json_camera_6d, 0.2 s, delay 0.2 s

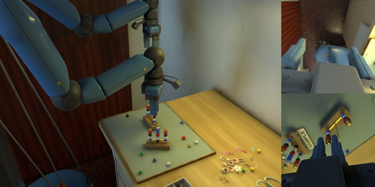R 53 65 1049, 3 86 52, 22 -51 83, 17. L 51 -223 1341, 3 86 51, 37 47 -80, 94. Base. Camera 695, -3 -86 -51
{"right": {"position": [0.053, 0.065, 1.049], "rotation": [-0.974, -0.091, 0.206, 0.223, -0.508, 0.832], "gripper": 0.017}, "left": {"position": [0.051, -0.223, 1.341], "rotation": [0.928, -0.213, 0.305, 0.371, 0.467, -0.802], "gripper": 0.094}, "base": [0.000, 0.000, 0.000]}

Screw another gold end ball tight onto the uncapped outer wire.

{"right": {"position": [0.053, 0.064, 1.049], "rotation": [-0.983, -0.072, 0.172, 0.184, -0.510, 0.840], "gripper": 0.009}, "left": {"position": [0.052, -0.223, 1.341], "rotation": [0.928, -0.214, 0.305, 0.371, 0.467, -0.802], "gripper": 0.094}, "base": [0.000, 0.000, 0.000]}
